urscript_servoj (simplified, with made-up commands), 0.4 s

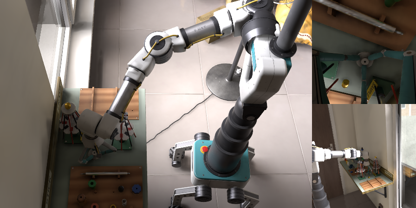R joints 79 -14 -109 50 90 -70 71, 616 181 -15, 0 0 -100, 100 -9 0, 27, tips 0 -19 168, 17 10 167, -17 10 167. Torso joints 363. Base. Camera 421 857 1493, -3 -53 -84, -100 -5 6
servoj([1.3770, -0.2378, -1.9025, 0.8723, 1.5715, -1.2204, 1.2417])
rq_move(216)
set_thumb([0.000, -0.019, 0.168])
set_index([0.017, 0.010, 0.167])
set_middle([-0.017, 0.010, 0.167])
set_torso([0.363])
set_base([0.000, 0.000, 0.0000])

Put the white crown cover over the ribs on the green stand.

servoj([1.3706, -0.2409, -1.9036, 0.8619, 1.5689, -1.2173, 1.2362])
rq_move(228)
set_thumb([0.000, -0.012, 0.168])
set_index([0.016, 0.009, 0.168])
set_middle([-0.015, 0.009, 0.168])
